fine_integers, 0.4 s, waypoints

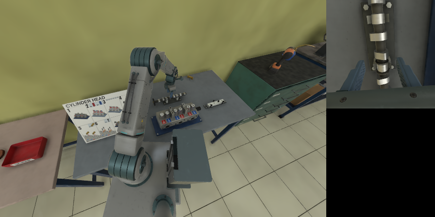R -115 -561 94, 0 0 -100, -35 94 0, 54. Base. Head -89 54. Camera -75 77 766, 1 -58 -81, -100 -2 0
-11484,-56083,9407,5631,-30889,9,5371,0,0,0,-15474,9472

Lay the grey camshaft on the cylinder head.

-11044,-55758,4612,5624,-30884,39,5371,8,0,-2,-15459,9470
